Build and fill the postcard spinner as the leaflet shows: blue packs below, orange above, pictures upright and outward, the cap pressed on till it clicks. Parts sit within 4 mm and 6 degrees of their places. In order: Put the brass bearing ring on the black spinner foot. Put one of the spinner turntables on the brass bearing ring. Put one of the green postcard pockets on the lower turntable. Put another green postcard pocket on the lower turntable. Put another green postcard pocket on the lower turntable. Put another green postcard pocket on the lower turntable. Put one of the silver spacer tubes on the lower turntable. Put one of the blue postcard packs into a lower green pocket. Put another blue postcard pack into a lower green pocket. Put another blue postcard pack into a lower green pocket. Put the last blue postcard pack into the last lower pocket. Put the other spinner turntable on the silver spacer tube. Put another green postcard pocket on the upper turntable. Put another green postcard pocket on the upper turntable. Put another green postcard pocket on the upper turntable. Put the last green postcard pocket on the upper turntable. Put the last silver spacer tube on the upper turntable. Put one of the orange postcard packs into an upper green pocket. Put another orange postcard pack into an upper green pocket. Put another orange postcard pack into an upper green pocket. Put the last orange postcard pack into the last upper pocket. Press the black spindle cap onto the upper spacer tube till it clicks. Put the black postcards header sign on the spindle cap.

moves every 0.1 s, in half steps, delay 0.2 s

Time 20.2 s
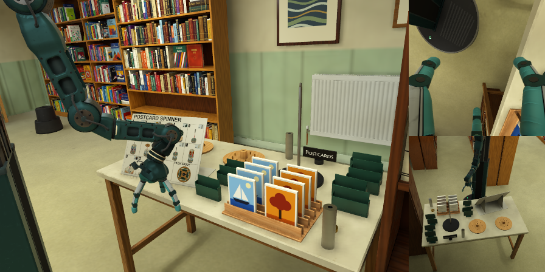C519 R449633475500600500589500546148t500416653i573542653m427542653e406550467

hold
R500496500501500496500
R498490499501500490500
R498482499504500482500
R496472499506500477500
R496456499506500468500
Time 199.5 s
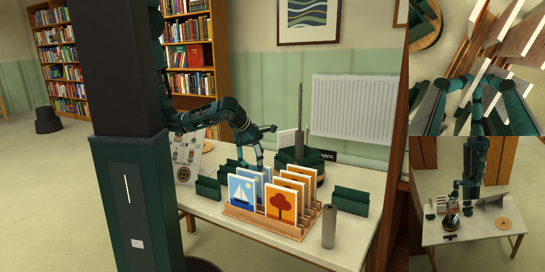C519 R537615492520596483438499421014t500482653i511506653m486508653e457573518

Rt500505498i494496496m505497498
Rt500511495i487493491m512493494
Rt500517492i481489486m518490489
Rt500517492i481489486m515491490
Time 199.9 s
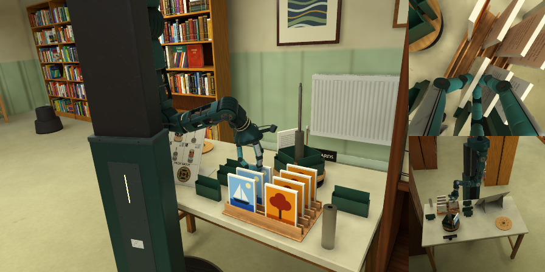C519 R537615492520596483438499421009t500482653i507504653m490506651e457573518

R499500502t500518492m511493493
Rt500517492
R500500500i483489488
Ri483489488
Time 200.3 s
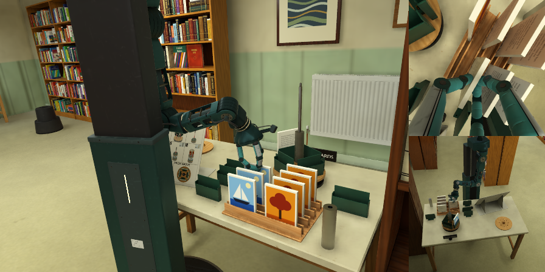C519 R537615493520596483438499421005t500483653i506503652m493504649e457573518

hold
R500492500i483489488m510494494
R500476500i484489488
R500452500i484489488
R500432500i482490487m512493492
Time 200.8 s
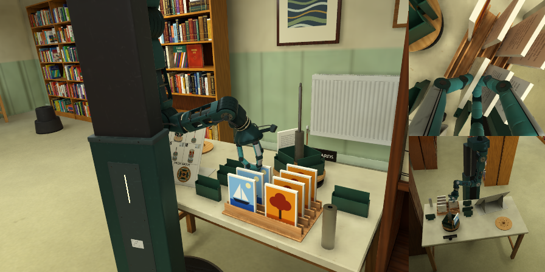C519 R537612493520596483438499421005t500483653i506504652m493504650e457573518

R506414502500504500500
R518400506499508502500
R536400518499516504500
R555408537500530507500
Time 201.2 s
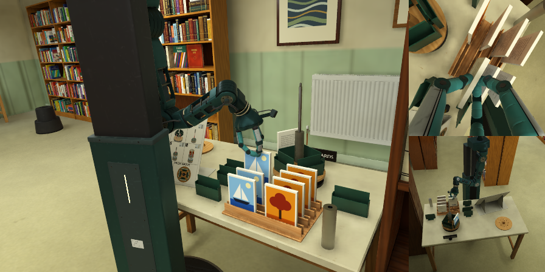C519 R538596493520596482436499423005t500482653i506503652m493504649e463572515

R570422557503540507500
R578434573505542503500
R579450582510540500500
R579462586515538496500
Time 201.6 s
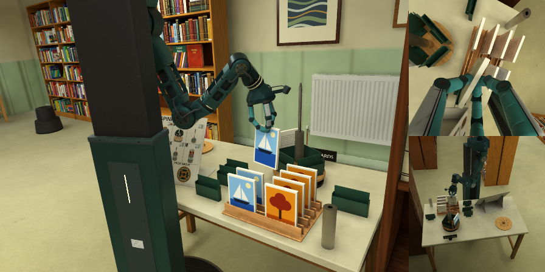C519 R553578506510597480417497444005t500482653i506503652m493504649e482567515

R568482581520534497500
R554506568521526498500
R536524546517518497500
R518532523510508497500
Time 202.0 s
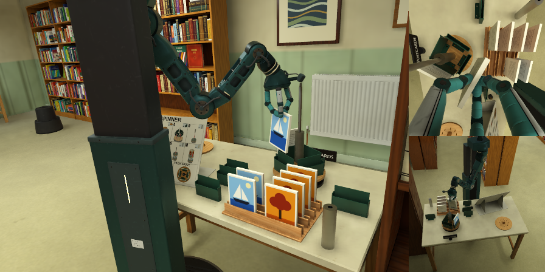C519 R566576521508599490407503463005t500482653i506503652m493504649e494561521

R504526505
R497514500
R498502499
hold
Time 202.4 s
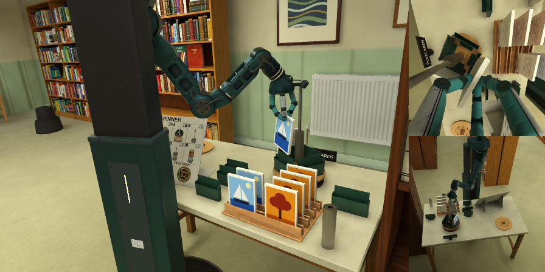C519 R568581524509599494406506467005t500482653i506503652m493504649e493562522

hold
R499508494
R500518490500498497500
R499528492
R501530498500498500500
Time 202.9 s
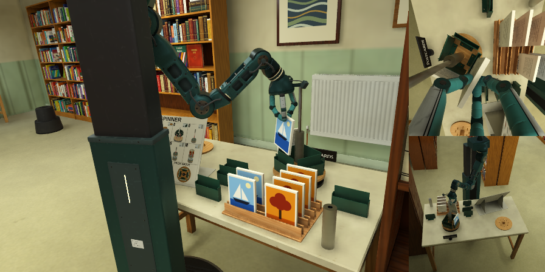C519 R568582523509599494406506466005t500482653i506503652m493504649e491563521

R506530502
R508528503
R506524502
R503520500
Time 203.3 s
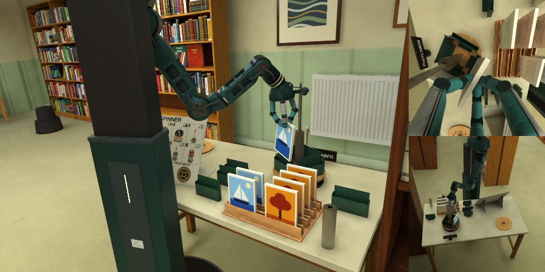C519 R569588522509599493406506465005t500482653i506503652m493504649e489564521

R502514494
R504508488
R504504491498500499500
R502504497495500497500
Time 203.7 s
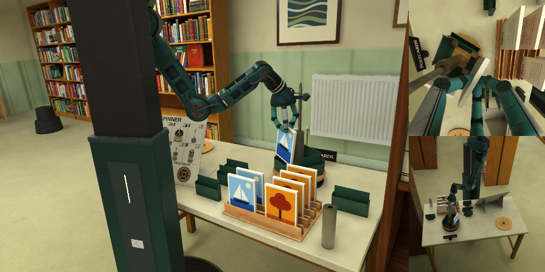C519 R570592522509599494406507465005t500482653i506503652m493504649e488564521

R496504509489500495500
R492506519483500493500
R490510525482500494500
R491516523483500493500
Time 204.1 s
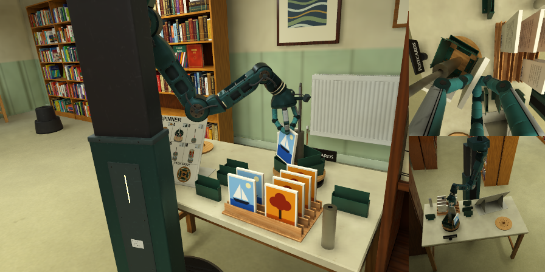C519 R570593522512599488407507465005t500482653i506503652m494504649e486565523

R493524517488500496500
R492534511494500498500
R494536508
R495534504
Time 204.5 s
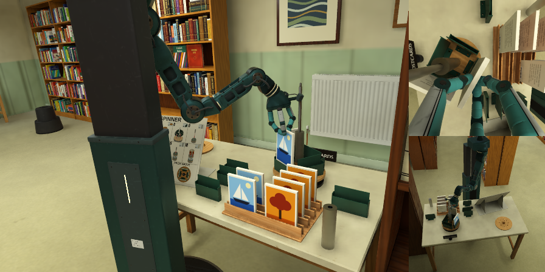C519 R569598526515596478407506464004t500482653i506503652m494504649e482567526

R498526503i483489488m511493492
R499520502
R500512500
hold
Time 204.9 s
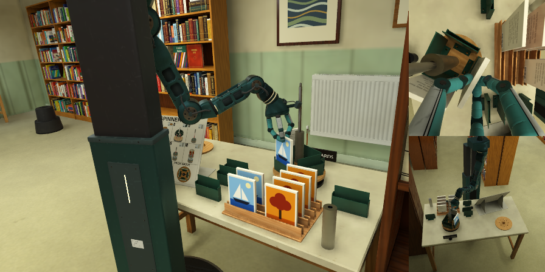C519 R568604527515596478407506464004t500482653i506503652m494504649e479568526

Rt500518491i484489488m511493493
hold
Rt500513493i487492491m509495494
Rt500505498i496497497m503498498
R500498500t500499500i501500500m499500500
Rt500499500i501501500m499501500
Rt500499500i501501500m498501500
Rt500498500i502501500m498501500
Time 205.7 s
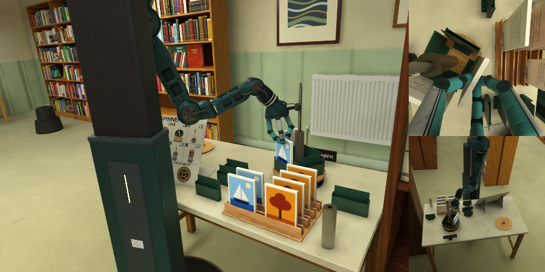C519 R568605527515596478407507464009t500479653i508504652m492505649e479568526

Rt500495500i507504500m494503501
Rt500490499i517510500m488507502
Rt500493499i514508500m488507502
Rt500498499m491505502
R500498500t500502499m495503501
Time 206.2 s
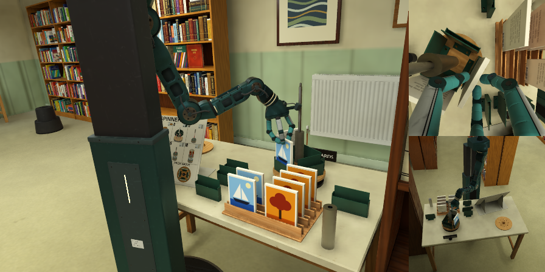C519 R568605527515596478407507464031t500471653i519511652m483510651e479568526

R500486500t500503500
R500468500
R498448499
R494434495498498499500
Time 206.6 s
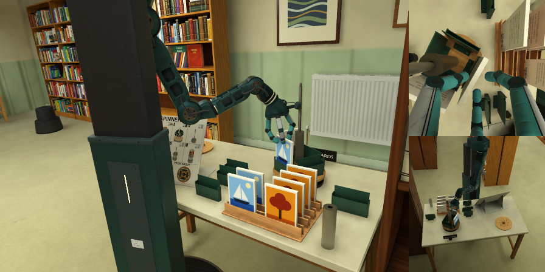C519 R568601527516596478407507464035t500474652i523513652m478513652e480568526

R477434481492490497500
R455446460485482497500
R434464438481474496500
R420476423479470495500
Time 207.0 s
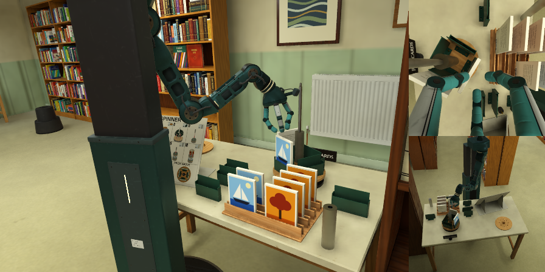C519 R561588521520594473411506455035t500474652i523513652m478513652e479568525

R418488412480468493500
R424498406482468494500
R429506407485472494500
R431508414485476490500
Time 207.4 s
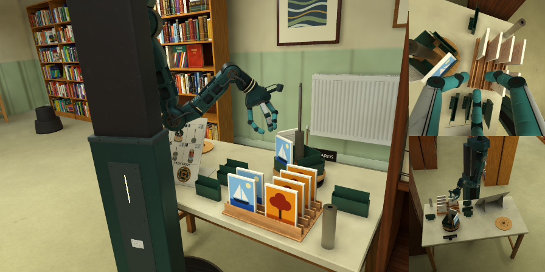C519 R547585504531589467422504437035t500474652i523513652m478513652e462573520

R438510426483480486500
R441512438480484483500
R449516451478488482500
R458524460480490483500
